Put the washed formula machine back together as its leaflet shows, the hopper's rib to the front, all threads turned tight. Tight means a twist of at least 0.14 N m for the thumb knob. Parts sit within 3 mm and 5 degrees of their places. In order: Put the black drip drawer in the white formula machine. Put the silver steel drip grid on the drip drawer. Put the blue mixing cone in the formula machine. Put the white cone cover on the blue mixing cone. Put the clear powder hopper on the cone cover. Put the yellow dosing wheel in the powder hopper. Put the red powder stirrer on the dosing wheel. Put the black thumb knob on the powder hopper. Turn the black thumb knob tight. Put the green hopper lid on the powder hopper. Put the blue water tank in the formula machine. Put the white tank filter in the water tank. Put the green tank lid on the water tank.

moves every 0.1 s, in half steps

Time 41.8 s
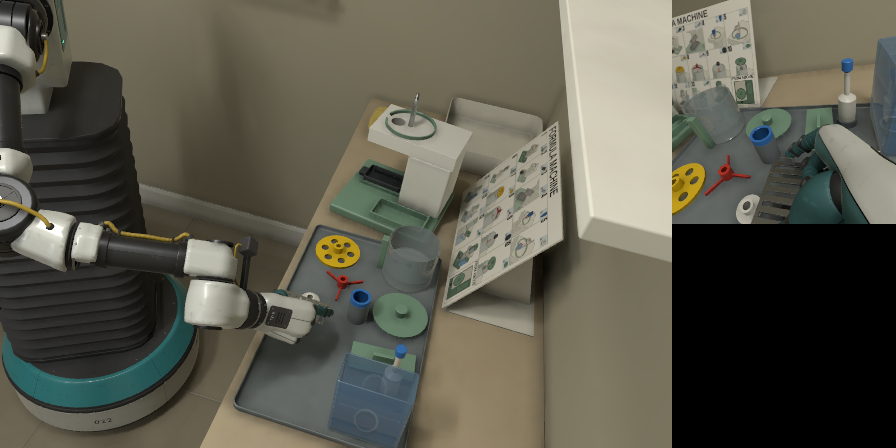C541 R506691416523566572594504466058t515497625i515597626m507545563r490541557l478541551e395634399

R511478601500504500500
R510480602
R509480605499502498500
R510480607
R510480607498500497500
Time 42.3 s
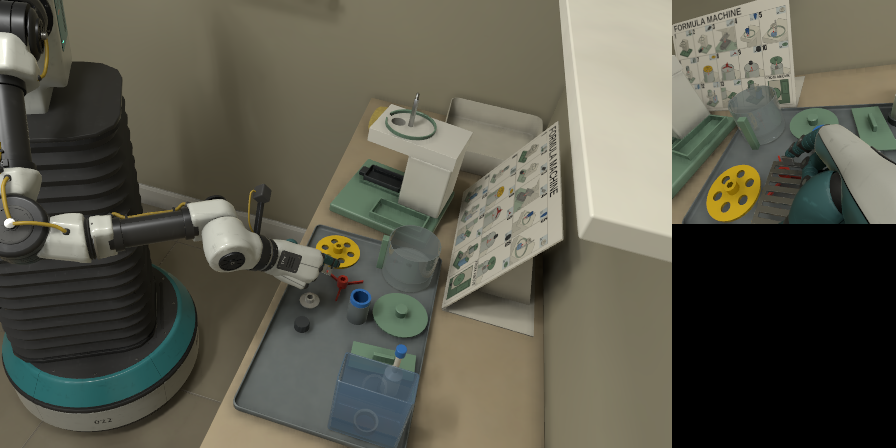C541 R509687443525566571593503465059t515497625i515597626m507545563r489542556l478541551e392650407

R508482608499500494500
R508482603500498493500
R508482596503498493500
R507484583
R507488571502498499500
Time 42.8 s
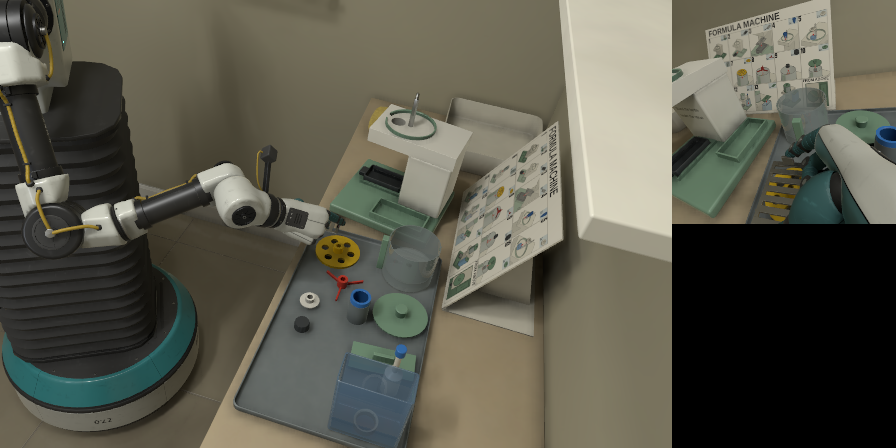C541 R511683468527564572594499465059t515497625i515597626m507545563r489542556l478541551e396668428

R503488554
R503490538
R499492522
R499496510
hold
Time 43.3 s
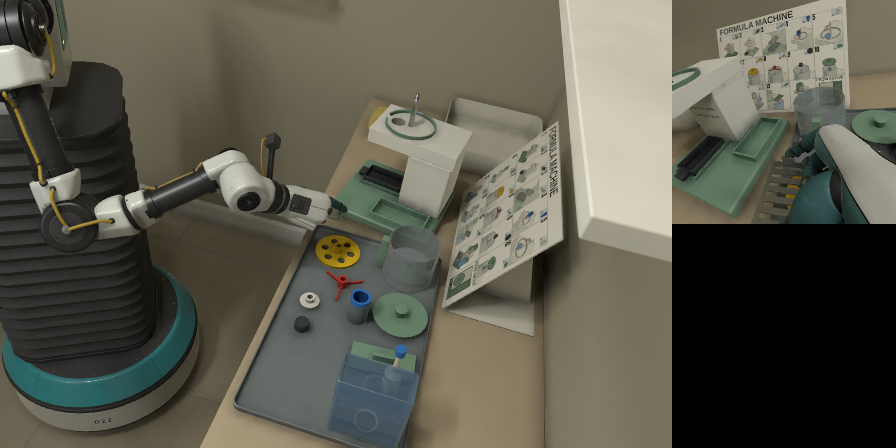C541 R512682475526564572594500466059t515497625i515597626m507545563r489542556l478541551e398673437

hold
hold
hold
R497496499
R497498499
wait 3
B501500500
